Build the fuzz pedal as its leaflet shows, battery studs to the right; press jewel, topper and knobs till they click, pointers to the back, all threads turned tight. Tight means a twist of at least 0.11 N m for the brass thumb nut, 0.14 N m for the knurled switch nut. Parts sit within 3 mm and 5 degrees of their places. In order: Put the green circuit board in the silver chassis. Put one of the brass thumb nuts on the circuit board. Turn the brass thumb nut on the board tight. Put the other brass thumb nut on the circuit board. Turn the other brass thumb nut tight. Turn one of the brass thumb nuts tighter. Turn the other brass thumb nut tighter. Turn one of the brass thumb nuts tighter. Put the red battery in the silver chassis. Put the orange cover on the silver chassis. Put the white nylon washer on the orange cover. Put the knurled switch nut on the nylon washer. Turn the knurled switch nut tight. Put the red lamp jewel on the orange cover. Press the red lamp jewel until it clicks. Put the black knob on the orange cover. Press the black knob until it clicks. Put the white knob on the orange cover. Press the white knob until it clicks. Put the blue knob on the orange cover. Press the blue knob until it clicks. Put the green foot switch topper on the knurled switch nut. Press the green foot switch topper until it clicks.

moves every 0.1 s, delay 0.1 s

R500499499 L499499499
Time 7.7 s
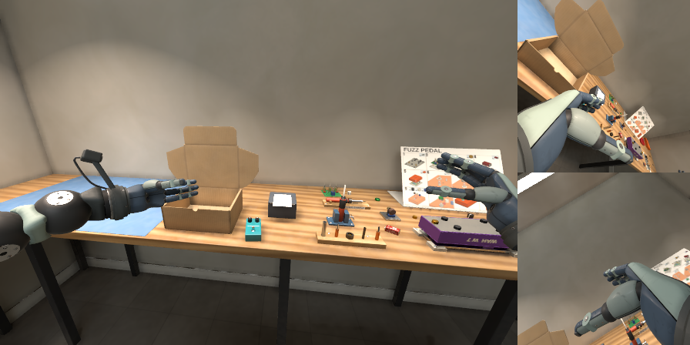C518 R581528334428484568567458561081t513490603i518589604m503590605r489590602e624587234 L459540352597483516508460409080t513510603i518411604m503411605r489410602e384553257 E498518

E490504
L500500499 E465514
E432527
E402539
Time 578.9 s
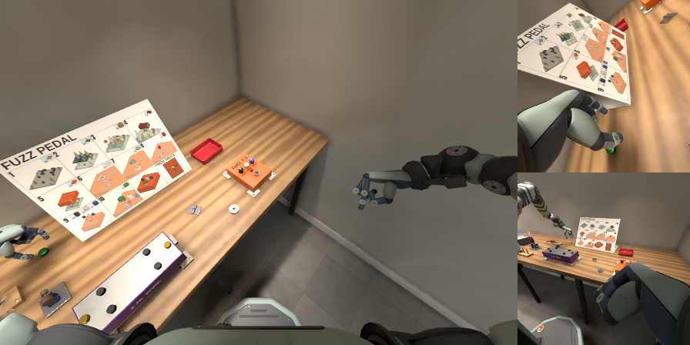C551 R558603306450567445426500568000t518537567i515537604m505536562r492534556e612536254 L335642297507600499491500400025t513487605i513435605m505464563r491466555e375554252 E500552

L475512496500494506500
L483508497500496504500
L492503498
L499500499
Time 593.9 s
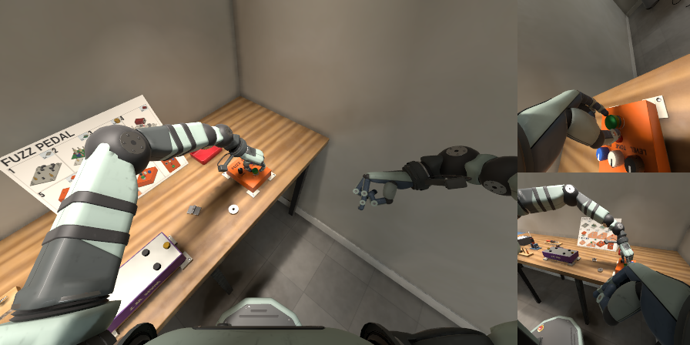C551 R558603305450567445426500568000t518537567i515537604m505536562r492534556e611536252 L496642366501599515400500501017t513481604i513440605m505463556r491465550e439560307 E500552

Li500498500m500500504r500501504
Lm500500502r500501504
Lm500500502
L499498498m500500502
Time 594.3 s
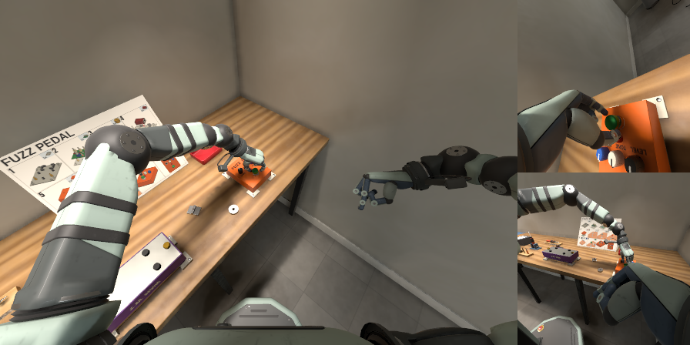C551 R558603305450567445426500568000t518537567i515537604m505536562r492534556e611536252 L496642366501599515400500501019t513482604i513438605m505463561r492466555e439560307 E500552

L499496499499501500500
L499492500498501499500
L499490500496500498500
L498493501493500497500
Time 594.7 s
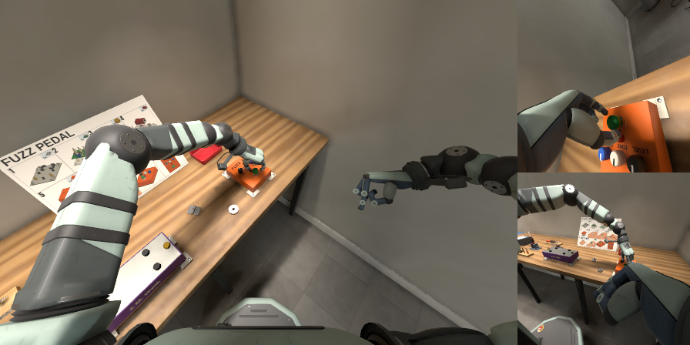C551 R558603305450567445426500568000t518537567i515537604m505536562r492534556e611536252 L496640366502599513400501502019t513483604i513438605m505463562r492466555e439560307 E500552

L497498502491500496500
L498500501492500496500
L498500500495500497500
L499499499497500499500
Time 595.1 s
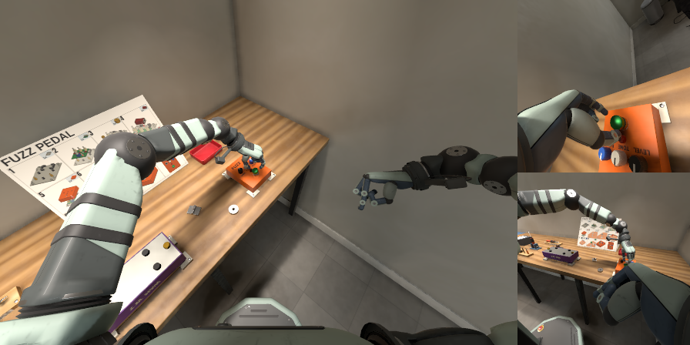C551 R558603305450567445426500568000t518537567i515537604m505536562r492534556e611536252 L496639367507600501400507501019t513483604i513438605m505463562r492466555e439566308 E500552

hold
hold
hold
L498501498502500497500
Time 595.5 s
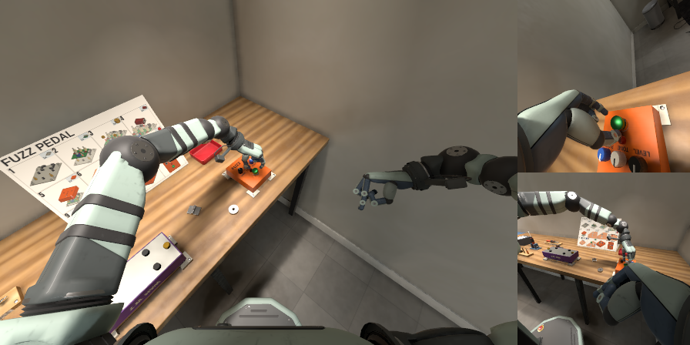C551 R558603305450567445426500568000t518537567i515537604m505536562r492534556e611536252 L496639367507600499400507501019t513483604i513438605m505463562r492466555e440567308 E500552

L497501497503500494500
L496501497504500491500
L495501496505500489500
L495501496505500489500
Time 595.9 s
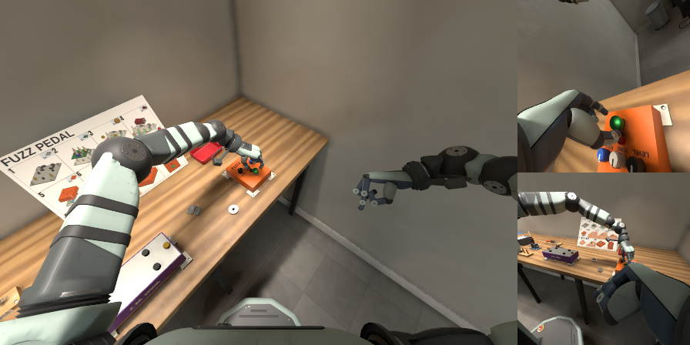C551 R558603305450567445426500568000t518537567i515537604m505536562r492534556e611536252 L496640366517598504401517502019t513483604i513438605m505463562r492466555e433568308 E500552

L496501497504500490500
L498503497503500493500
L500505498502500496500
L501505499
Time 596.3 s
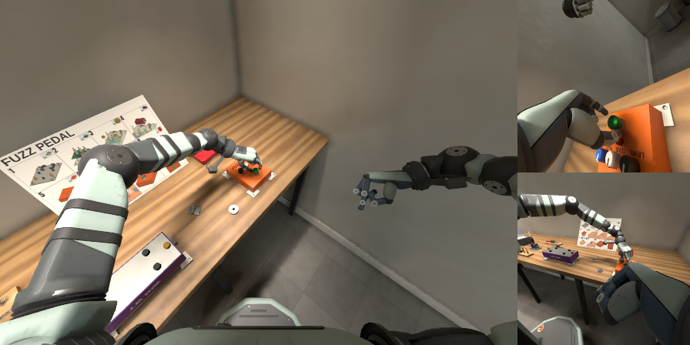C551 R558603305450567445426500568000t518537567i515537604m505536562r492534556e612536252 L495641366529595509404529503019t513483604i513438605m505463562r492466555e428572307 E500552

L501505499
L501503499
hold
hold
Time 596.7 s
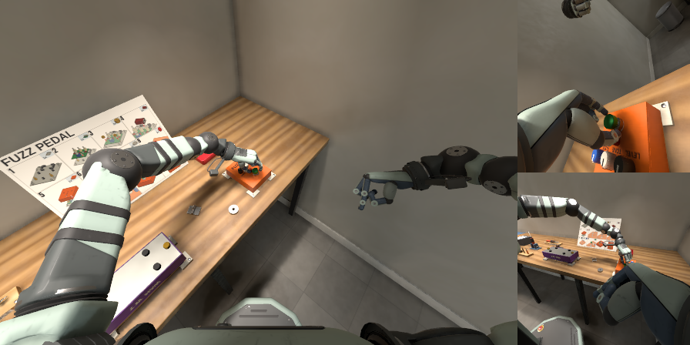C551 R558603305450567445426500568000t518537567i515537604m505536562r492534556e611536252 L496643366530595509405530504019t513483604i513438605m505463562r492466555e429573307 E500552

hold
Lt500497500i499502500
Lt500496500i499503500
Lt500496500i500503500
Lt500496500i500504500
Lt500497500
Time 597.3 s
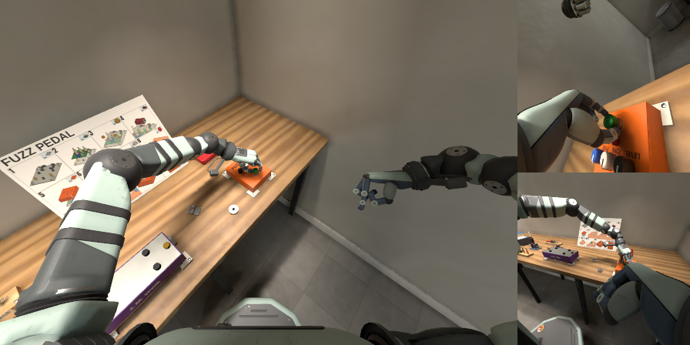C551 R558603305450567445426500568000t518537567i515537604m505536562r492534556e611536252 L496643366530595509405530503013t513478604i513441605m505463562r492466555e429573307 E500552

Lt500497500i500504500
Lt500497500i500504500
Lt500498500i500502500
Lt500494498i501506498m500500498r500500498
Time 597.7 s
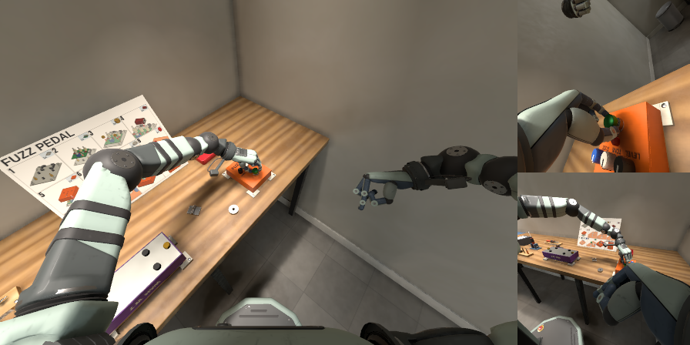C551 R558603305450567445426500568000t518537567i515537604m505536562r492534556e611536252 L496643366530595509405530503011t513477605i513443605m505463562r492466555e429573307 E500552

Lt501490497i502509497m500500497
Lr500500497
Li501509498m500500497
Lr500500498
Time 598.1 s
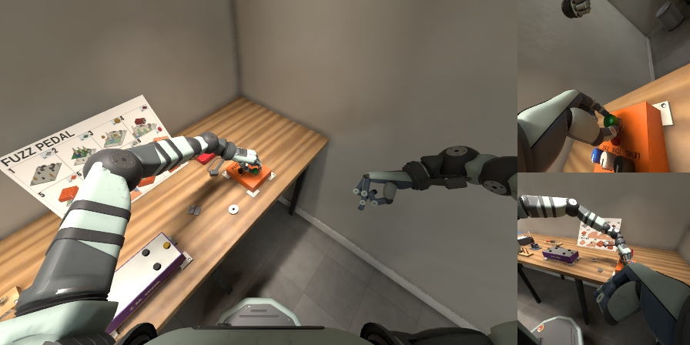C551 R558603305450567445426500568000t518537567i515537604m505536562r492534556e611536252 L496643366530595509405530503009t513475604i514444605m505463559r492466553e429573307 E500552

Lm500500497r500500498
Lr500500498
hold
L499499499499500503500m500500498r500499498
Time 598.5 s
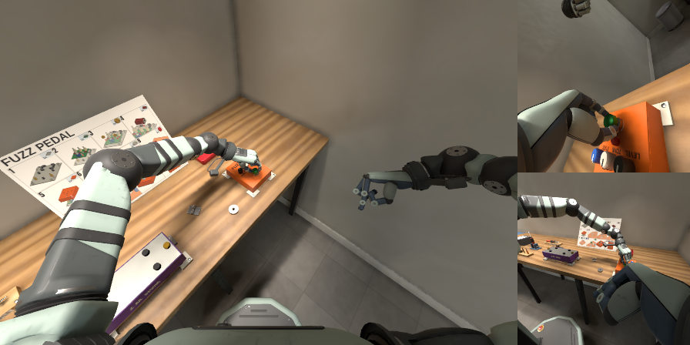C551 R558603305450567445426500568000t518537567i515537604m505536562r492534556e611536252 L496643366530595509405530503009t513475604i513444605m505463556r492466550e429573307 E500552

L500499499498500506500
L501498499498500509500
L502498499497500511500m500499498r500499498
L502498499497500512500
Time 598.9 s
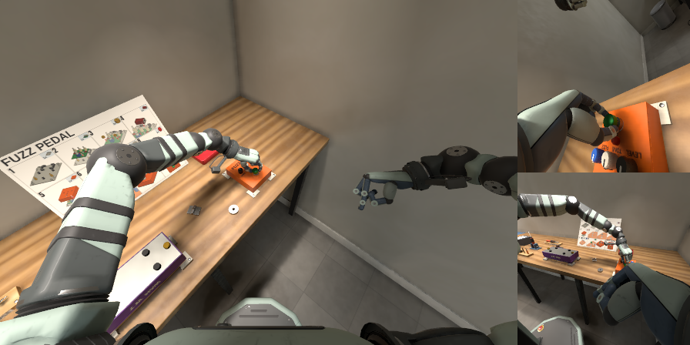C551 R558603305450567445426500568000t518537567i515537604m505536562r492534556e612536252 L496643366517598506402517503009t513475604i513444605m505463554r492465548e434569308 E500552

L502499499497500512500
L501499500497500511500
L501499499498500509500
L500499499499500505500
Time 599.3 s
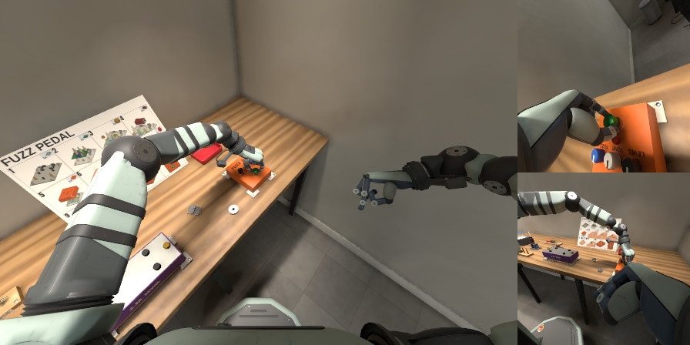C551 R558603305450567445426500568000t518537567i515537604m505536562r492534556e611536252 L496643366501600502400501502009t513475604i513444605m505462553r492465547e442566308 E500552

L499499499500500502500
hold
hold
hold
